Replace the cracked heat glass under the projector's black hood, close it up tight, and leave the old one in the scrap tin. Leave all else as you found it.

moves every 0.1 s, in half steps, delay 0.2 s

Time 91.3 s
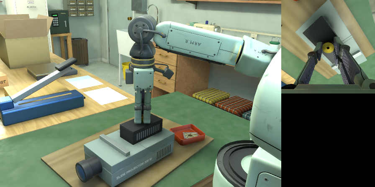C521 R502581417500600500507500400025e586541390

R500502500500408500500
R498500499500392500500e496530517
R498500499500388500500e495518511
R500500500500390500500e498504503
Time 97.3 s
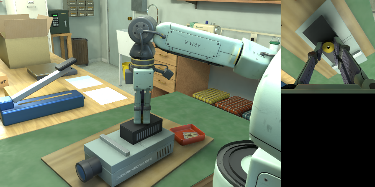C521 R502581417500600500506500400025e586543391

R500500500500410500500e497522512
R500500500500392500500e496516509
R501500498500386500500e498504503
R498500499500388500500e497506505
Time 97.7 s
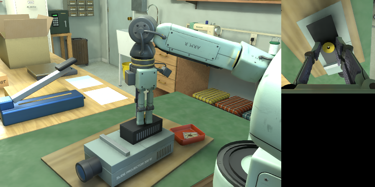C521 R502581417500600500543500410035e585546393

R500500500500390500500e499502502
R500500500500388500500e499504502
R500500500502388501500e502496497
R500500500502388501500e501498498
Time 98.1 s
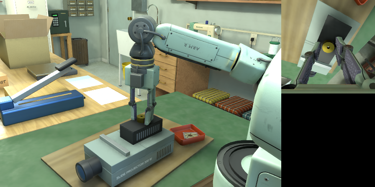C521 R502581417500600500596500471035e585548394

R500498500500388500500e501496498
R500500500500390500500e498506503
R500500500500388500500e499502502
R501500498500390500500e501496498
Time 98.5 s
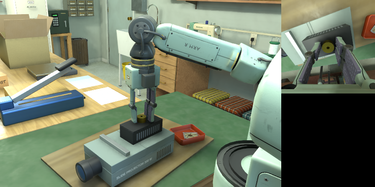C521 R502581417500600500591500540035e585547394

R501498498500388500500e500498500
R500500500500386500500e502496497
R500500500500388500500e498506503
R500500500500388500500e500500500
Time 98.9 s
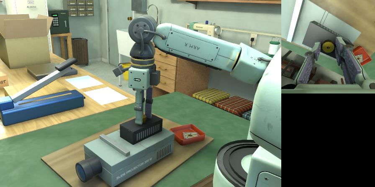C521 R502581417500600500524500597035e585548394

R500500500500390500500e500500500
R502500501500386500500e502496497
R500500500500390500500e499494497
R500500500500386500500e500500500
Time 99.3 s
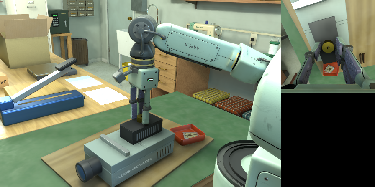C521 R502581417500600500454500589035e585548394

R500500500500390500500e499502502
R500500500500388500500e498506503
R500500500500386500500e498496499
R500500500500386500500e498504503
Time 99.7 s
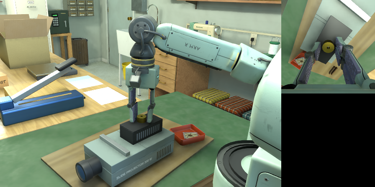C521 R502581417500600500402500518035e585548394

R502498501500394500484e498496499
R499500502500432500500e501492496
R500500500500476500500
R500500500500536500500
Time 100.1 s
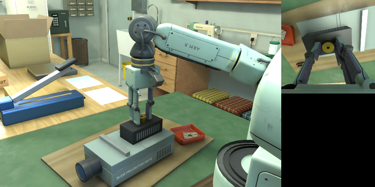C521 R502581417500600500414500449035e585548394

R500500500500586500500
R500500500500610500500e503478488
R500500500500616500500e501492496
R500500500500614500490e500498500
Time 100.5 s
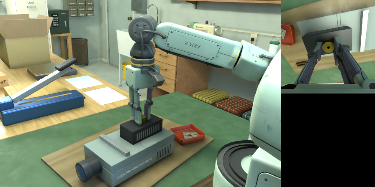C521 R502581417500600500410500456026e586544392

R500500500500612500500e499502502
R500500500500614500500e499502502
R500500500500614500500e499502502
R500500500500612500500e499494497
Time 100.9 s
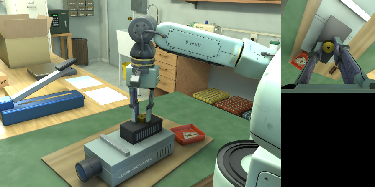C521 R502581417500600500407500538025e586543391

R500500500500614500500e498496499
R500500500500614500500e497500501
R499500502500612500500e498496499
R499500502500612500500e496502502
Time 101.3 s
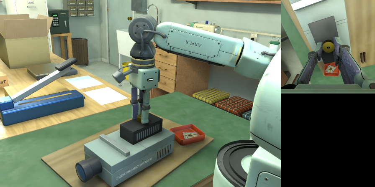C521 R502581417500600500456500590025e586543391

R499500502500616500500e497498501
R499500502500614500500e497500501
R499500502500614500500e499502502
R499500502500614500500e497498501
